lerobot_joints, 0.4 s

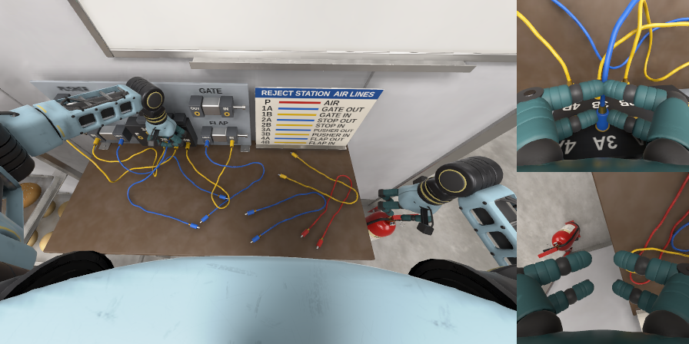R joints -38 51 25 131 55 -96 -55, 285 -386 132, 0 0 -100, 29 96 0, 20, tips 19 -18 109, 19 18 109, -19 18 109, -19 -18 109. L joints 77 50 -99 79 79 -73 -58, 523 327 112, 1 11 -99, 1 99 11, 0, tips 18 6 107, 19 -6 107, -19 -12 107, -19 11 107. Torso joints 834. Base. Head 1 62. Camera 112 1 675, 47 1 -88, 2 -100 0
{"right_j1.pos": -37.9, "right_j2.pos": 51.0, "right_j3.pos": 25.2, "right_j4.pos": 130.7, "right_j5.pos": 55.2, "right_j6.pos": -95.6, "right_j7.pos": -55.4, "right_grip.pos": 18, "right_thumb_x.pos": 18.6, "right_thumb_y.pos": -17.9, "right_thumb_z.pos": 109.1, "right_index_x.pos": 18.6, "right_index_y.pos": 17.9, "right_index_z.pos": 108.9, "right_middle_x.pos": -18.6, "right_middle_y.pos": 17.9, "right_middle_z.pos": 108.9, "right_ring_x.pos": -18.6, "right_ring_y.pos": -17.8, "right_ring_z.pos": 109.0, "left_j1.pos": 77.1, "left_j2.pos": 49.6, "left_j3.pos": -98.6, "left_j4.pos": 79.1, "left_j5.pos": 79.0, "left_j6.pos": -73.1, "left_j7.pos": -57.5, "left_grip.pos": 0, "left_thumb_x.pos": 18.4, "left_thumb_y.pos": 6.0, "left_thumb_z.pos": 107.2, "left_index_x.pos": 18.6, "left_index_y.pos": -5.8, "left_index_z.pos": 106.7, "left_middle_x.pos": -18.6, "left_middle_y.pos": -11.7, "left_middle_z.pos": 107.4, "left_ring_x.pos": -18.6, "left_ring_y.pos": 11.1, "left_ring_z.pos": 107.1, "t1.pos": 834.0, "forward.pos": 0.0, "left.pos": 0.0, "turn_left.pos": 0.0, "pan.pos": 1.3, "tilt.pos": 61.8}

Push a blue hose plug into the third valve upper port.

{"right_j1.pos": -37.9, "right_j2.pos": 51.0, "right_j3.pos": 25.2, "right_j4.pos": 130.7, "right_j5.pos": 55.2, "right_j6.pos": -95.6, "right_j7.pos": -55.4, "right_grip.pos": 18, "right_thumb_x.pos": 18.6, "right_thumb_y.pos": -18.4, "right_thumb_z.pos": 108.6, "right_index_x.pos": 18.6, "right_index_y.pos": 18.2, "right_index_z.pos": 109.1, "right_middle_x.pos": -18.6, "right_middle_y.pos": 18.2, "right_middle_z.pos": 109.1, "right_ring_x.pos": -18.6, "right_ring_y.pos": -18.3, "right_ring_z.pos": 109.1, "left_j1.pos": 77.1, "left_j2.pos": 50.1, "left_j3.pos": -98.5, "left_j4.pos": 80.0, "left_j5.pos": 79.0, "left_j6.pos": -73.6, "left_j7.pos": -57.2, "left_grip.pos": 0, "left_thumb_x.pos": 18.4, "left_thumb_y.pos": -1.6, "left_thumb_z.pos": 100.7, "left_index_x.pos": 18.6, "left_index_y.pos": 6.0, "left_index_z.pos": 96.0, "left_middle_x.pos": -18.6, "left_middle_y.pos": 2.7, "left_middle_z.pos": 95.8, "left_ring_x.pos": -18.6, "left_ring_y.pos": -2.9, "left_ring_z.pos": 95.9, "t1.pos": 833.9, "forward.pos": 0.3, "left.pos": 0.0, "turn_left.pos": 0.0, "pan.pos": 1.2, "tilt.pos": 61.8}
